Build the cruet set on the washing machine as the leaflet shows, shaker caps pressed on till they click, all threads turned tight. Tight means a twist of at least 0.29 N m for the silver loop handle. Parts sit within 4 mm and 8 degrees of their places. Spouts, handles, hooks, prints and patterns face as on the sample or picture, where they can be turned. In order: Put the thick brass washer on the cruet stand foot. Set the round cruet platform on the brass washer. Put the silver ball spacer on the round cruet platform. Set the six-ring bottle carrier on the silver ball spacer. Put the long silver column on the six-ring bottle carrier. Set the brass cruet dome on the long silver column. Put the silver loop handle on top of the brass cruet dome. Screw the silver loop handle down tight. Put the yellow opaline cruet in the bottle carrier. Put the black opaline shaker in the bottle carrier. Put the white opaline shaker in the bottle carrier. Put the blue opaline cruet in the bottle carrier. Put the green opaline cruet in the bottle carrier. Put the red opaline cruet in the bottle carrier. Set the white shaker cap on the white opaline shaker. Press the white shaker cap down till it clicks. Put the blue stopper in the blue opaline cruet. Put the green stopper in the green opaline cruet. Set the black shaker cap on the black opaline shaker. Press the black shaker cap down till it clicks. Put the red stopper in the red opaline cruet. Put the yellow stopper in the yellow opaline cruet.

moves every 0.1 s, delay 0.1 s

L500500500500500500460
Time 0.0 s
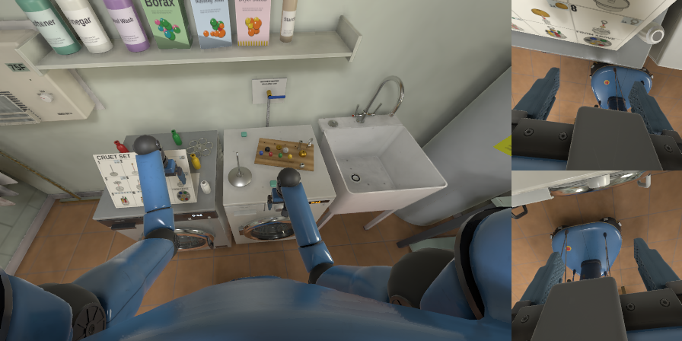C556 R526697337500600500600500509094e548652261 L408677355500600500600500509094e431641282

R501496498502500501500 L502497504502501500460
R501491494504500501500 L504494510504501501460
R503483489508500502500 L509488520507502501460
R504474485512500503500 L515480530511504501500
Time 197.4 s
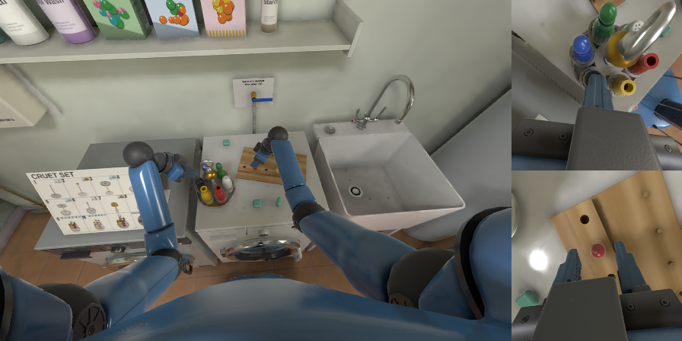C556 R497684389463591517541500591047e538636301 L439655352540587529559500419000e435647270

R498519500
R498516501500500500500
R499512501
R500508500500500500460
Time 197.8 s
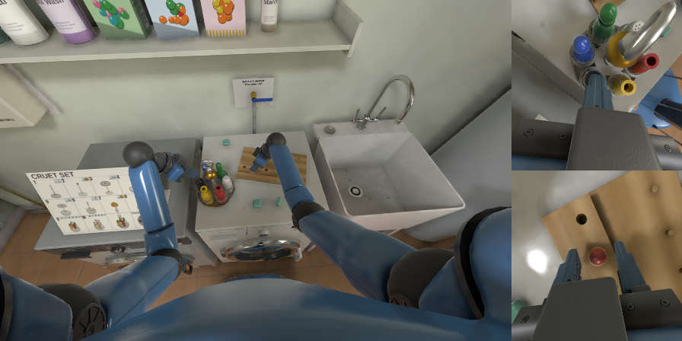C556 R496693389463592516541500591047e538636302 L439655352540587529559500419000e435647270

R500504499500500500460
R500501499500500500460
hold
R500500500500500500467
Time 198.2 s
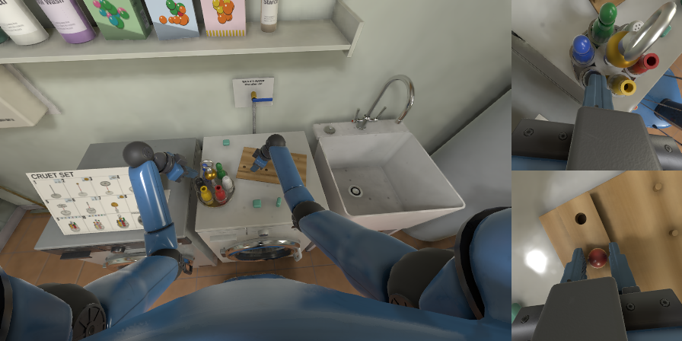C556 R496694389463592516541500591026e538635302 L439655352540587529559500419000e435647270

hold
R500498500
R500492500
R499483499
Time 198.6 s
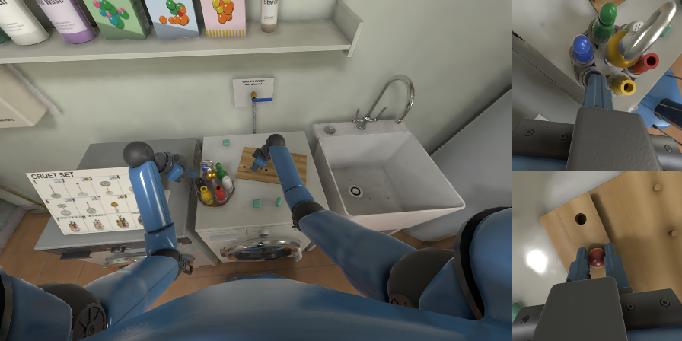C556 R496694389463592516541500591023e538635302 L439655352540587529559500419000e435647270

R495474493
R489466486
R485459477499499500500
R482455468
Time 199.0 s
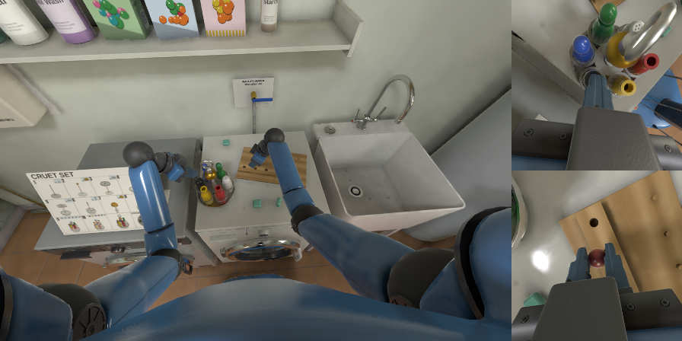C556 R493681384463592517541500591023e537637299 L439655352540587529559500419000e435647270

R478456462
R474461458500499500500
R469467457500499499500
R464473456
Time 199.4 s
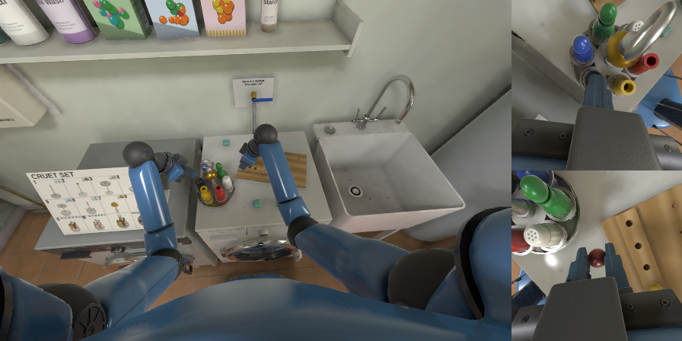C556 R483663368464592517540499592023e534641292 L439655352540587529559500419000e435647270

R461480457499500500500
R461486460499501501500
R467491465
R474496471
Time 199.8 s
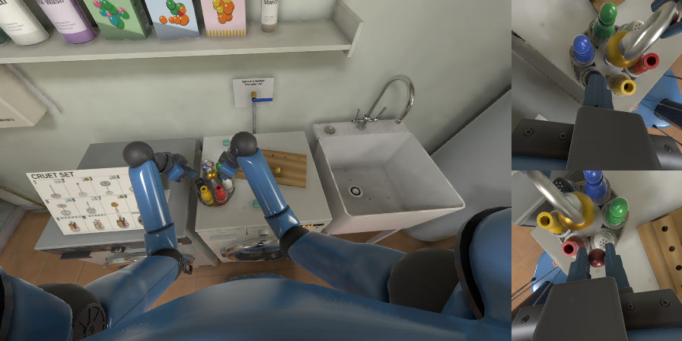C556 R467655350464592516541500591023e528642285 L439655352540587529559500419000e435647270

R484501481500500501500
R491505490
R496504496
hold
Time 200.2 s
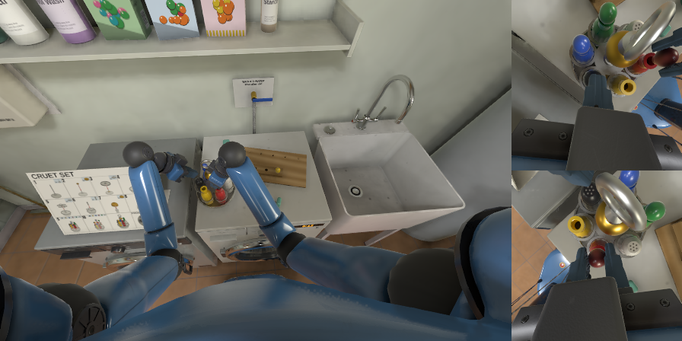C556 R460655342463592516541500591023e525644281 L439655352540587529559500419000e435647270

R500500500
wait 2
R501503500
R501506501
R500508501
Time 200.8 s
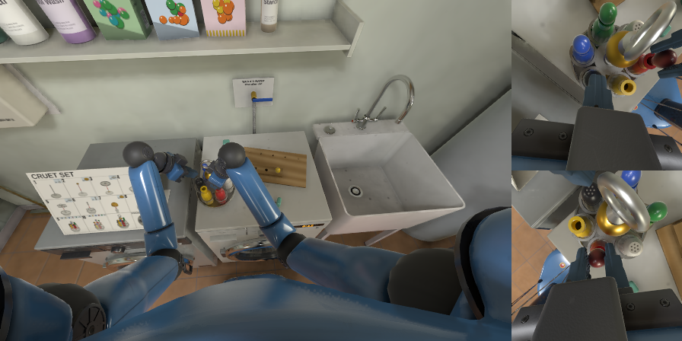C556 R460656342463592516541500591023e526644280 L439655352540587529559500419000e435647270

R500508500
R500508499
R500507500501500500511
R500504500
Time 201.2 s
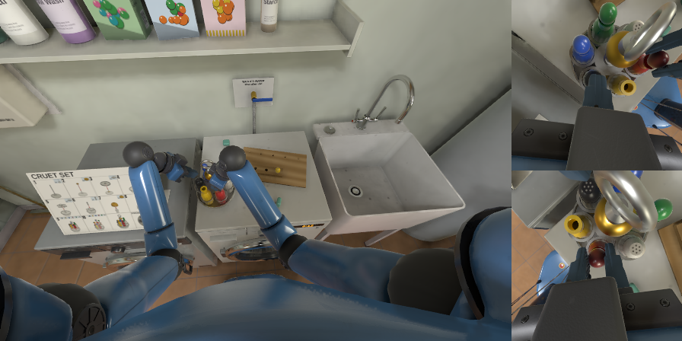C556 R460660342463592516541500591023e527645279 L439655352540587529559500419000e435647270

hold
hold
hold
hold
R502493499 L497498506501497500540
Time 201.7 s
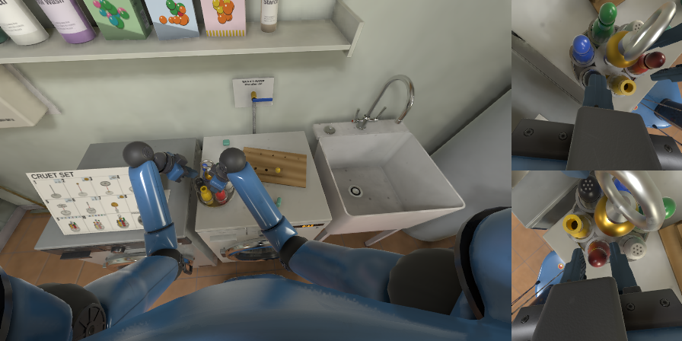C556 R460661342463591517541499591034e527645278 L439655352540587529559500419000e435647270

R506486497 L494495515501494500540
R511485495501502502500 L495493528501491500540
R517490494503505504500 L500491540502488500540
R528502491505510506500 L510489548502488500539
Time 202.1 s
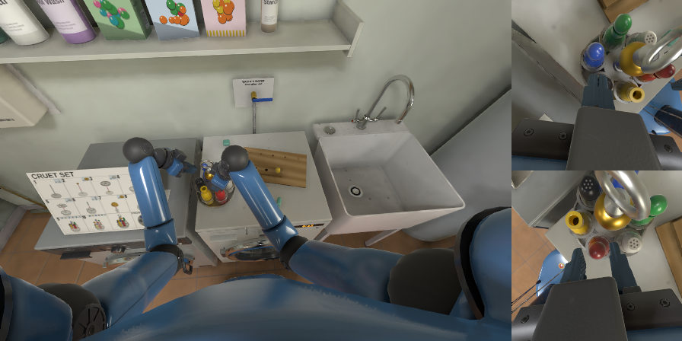C556 R463656341462591518542499591034e528645278 L437654359537587533565501424008e434646275

R538512489507515508500 L519488552502488501500
R546519488508519510500 L528488551503489500500
R550522488508522510500 L535490547503492500500
R549522489508522509500 L542496539503495499500
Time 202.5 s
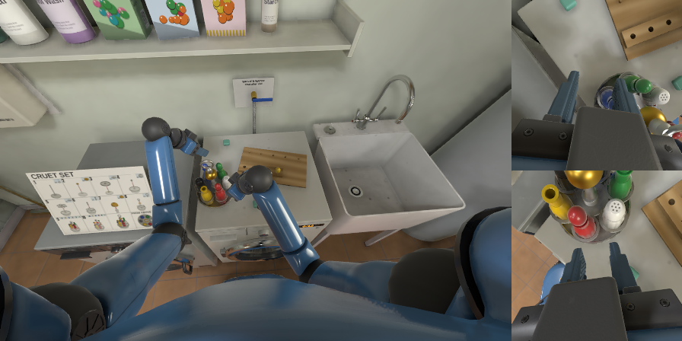C556 R478660337458584535560497580034e544652260 L444649381531586541578503437047e437639288

R545521489507520508500 L548502532
R538518490505516506500 L551510523501501499500
R530514491504512505500 L554516514500504499500
R520508493503508503500 L555522506500506500500
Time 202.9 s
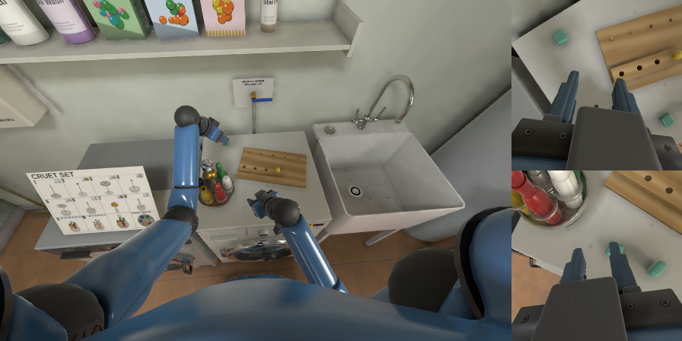C556 R498669332462574555581499558034e560651236 L464650396530584544580503440047e445633297

R513505495502505502500 L555524500500507500500
R507502498501503501500 L554526494499507499500
R502501499 L553527490498507500500
L552527487499508500500
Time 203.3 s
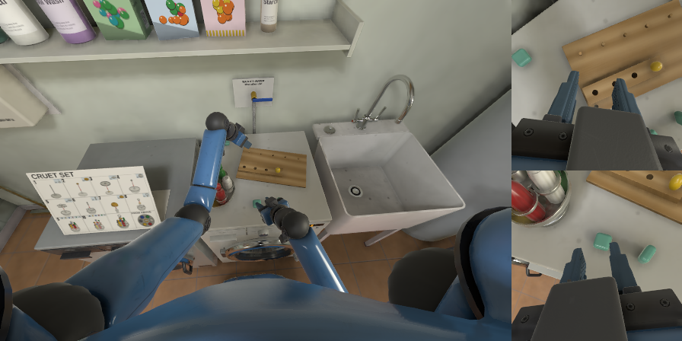C556 R505672330464571561586500550034e564649227 L488661396534585540574502432047e454632297

L550527485499508500500
L546526483499508500500
L543523483499507500500
L535520484499505500500
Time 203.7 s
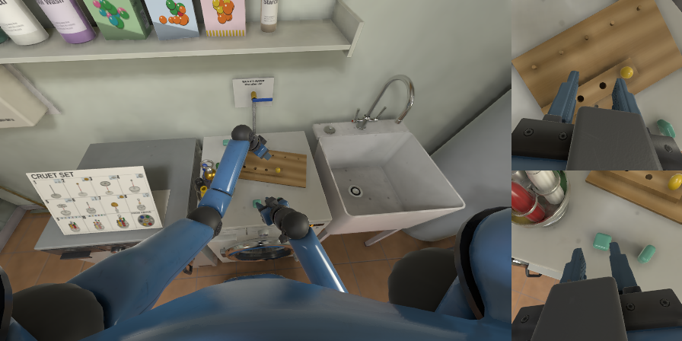C556 R505672330464571561586500550034e564649227 L510673390538586534565501424047e462632295

L527515486499504500500
L518511489499503500500
L511507493500502500500
L505503497500501500500
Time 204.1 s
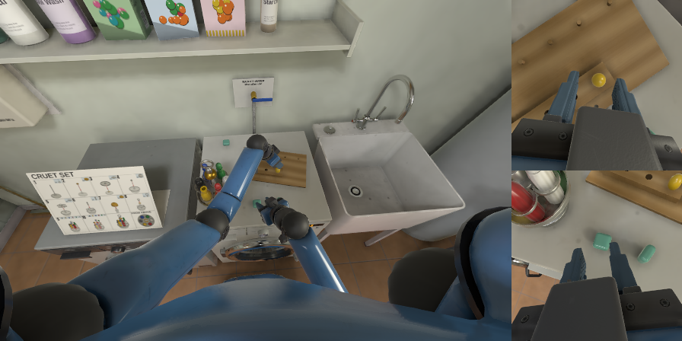C556 R504672330464571561586500550034e564649227 L523680384540587530560500420047e467632294

hold
hold
hold
L501505500
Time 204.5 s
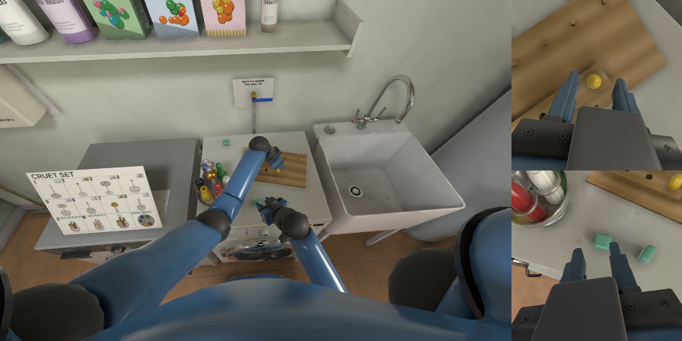C556 R504672330464571561586500550034e564649227 L525681384540587530559500419047e468632293

L501511500
L502516501500501500500
L502520502
L502519502
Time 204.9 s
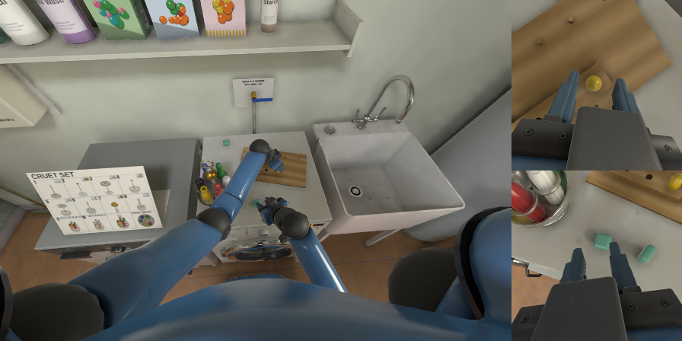C556 R504672330464571561586500550034e564649227 L525686384541587529559500419047e468631294

L502516501
L502511501
L501508500500500500460
L500504500500500500460
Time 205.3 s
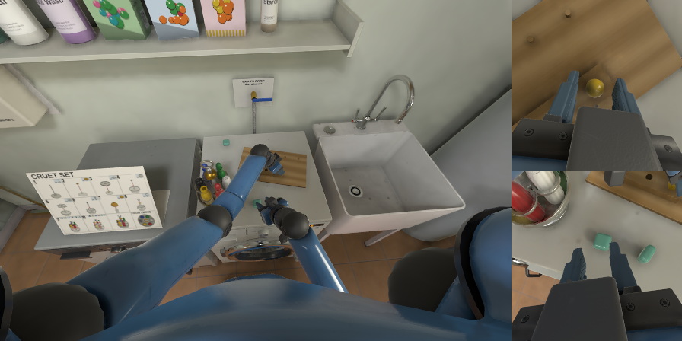C556 R504672330464571561586500550034e564649227 L526693385541587529559500419047e469629295

L500501500500500500460
L500499500500500500462
hold
hold
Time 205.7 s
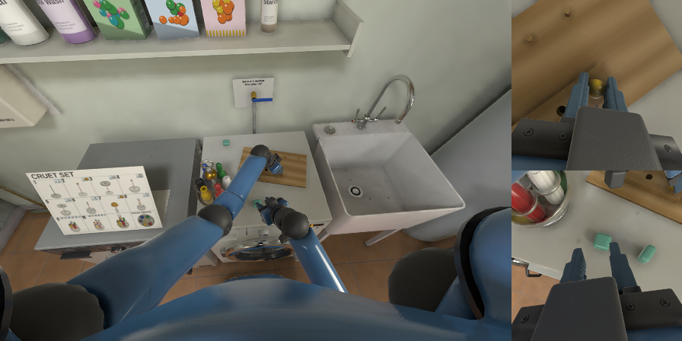C556 R504672330464571561586500550034e564649227 L526694385541587529558500419023e469629296

L500499500
L500492500
L498484500
L491477501500498499500
L482471503501496498500
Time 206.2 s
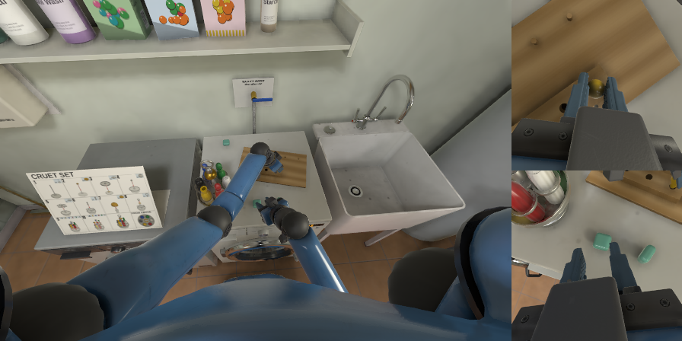C556 R504672330464571561586500550034e564649227 L525689385541586530559500419023e469630295

L471465502501494497500
L462461499501493497500
L458458494502493497500
L458459489502492498500
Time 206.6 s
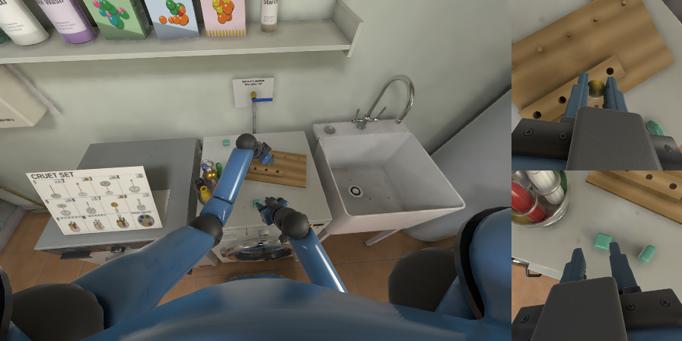C556 R504672330464571561586500550034e564649227 L511673385541584535566499425023e462635290

L459460484502492498500
L460461480502493498500
L460463475502493498500
L461465471502493499500
